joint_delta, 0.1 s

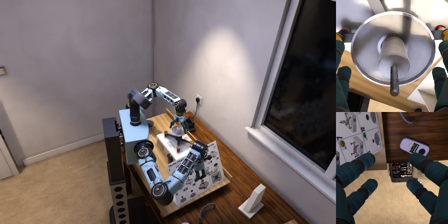R joints 111 90 -83 123 106 -113 114, 335 -370 404, 0 0 -100, 20 -98 0, 38, tips 19 -27 131, 19 28 131, -19 27 131, -19 -27 131. L joints 96 51 -88 119 -83 94 24, 402 155 315, 0 0 -100, 70 -71 0, 110, tips 19 63 132, 19 -63 132, -19 -63 132, -19 63 132. Torso joints 758. Base. Camera -114 -1277 1607, 23 77 -60, 96 -27 3

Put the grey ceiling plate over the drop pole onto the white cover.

R500500500502500501501501i500500500m500500500r500500500 L531588508500528531415502t500503499i500499499m500499499r500502500 T501 B500500500
